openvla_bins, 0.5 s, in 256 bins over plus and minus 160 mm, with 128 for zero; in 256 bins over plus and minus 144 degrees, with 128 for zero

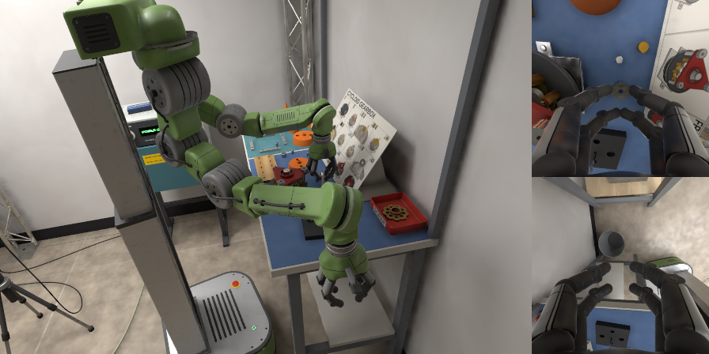R 177 253 719, 20 80 57, -97 25 -1, 25, tips 18 -20 146, 18 21 147, -18 21 147, -18 -20 147. L 211 -3 1217, 11 82 56, 97 -20 10, 20, tips 19 18 146, 18 -18 146, -18 -6 142, -18 7 143. Base. Camera 759, -11 -82 -56

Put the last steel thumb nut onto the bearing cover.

128 128 128 128 128 128 50 128 128 128 128 128 128 128 128 128 128 128 128 92 78 100 124 96 106 11 128 128 128 128 128 128 128 128 128 128 128 128 128 128 128
